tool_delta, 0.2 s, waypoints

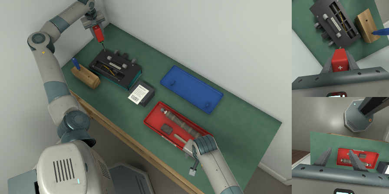R 148 1035 186, 0 100 0, -79 0 62, 72. L -368 1086 973, 2 100 0, -88 1 -48, 42. Base. Camera 1297, -6 89 44, 100 7 0

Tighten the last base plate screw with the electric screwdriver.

R500500500 L507511481500500503490 B500500500
